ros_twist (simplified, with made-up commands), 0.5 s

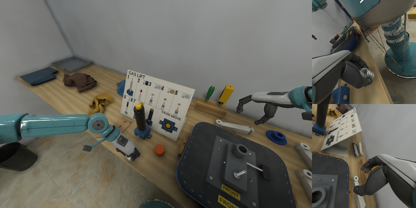R 439 -376 1011, 0 0 -100, 92 39 0, 54, tips 15 12 124, 24 81 126, 7 82 125. L 349 129 817, 0 0 -100, 33 94 0, 25, tips 16 -25 124, 24 -66 125, 6 -66 125. Base. Camera 162 1 1338, 72 1 -69, 1 -100 0

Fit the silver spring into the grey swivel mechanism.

right_twist: {linear: {x: 0.000, y: 0.000, z: 0.000}, angular: {x: 0.00, y: 0.00, z: 0.00}}
right_gripper: {position: 0.054}
right_thumb: {thumb_x: 0.000, thumb_y: 0.000, thumb_z: 0.000}
right_index: {index_x: 0.000, index_y: 0.000, index_z: 0.000}
right_middle: {middle_x: 0.000, middle_y: 0.000, middle_z: 0.000}
left_twist: {linear: {x: 0.006, y: -0.058, z: 0.114}, angular: {x: 0.00, y: 0.00, z: 0.58}}
left_gripper: {position: 0.010}
left_thumb: {thumb_x: 0.000, thumb_y: 0.000, thumb_z: 0.000}
left_index: {index_x: 0.000, index_y: 0.000, index_z: 0.000}
left_middle: {middle_x: 0.000, middle_y: 0.000, middle_z: 0.000}
cmd_vel: {linear: {x: 0.000, y: 0.000}, angular: {z: 0.000}}
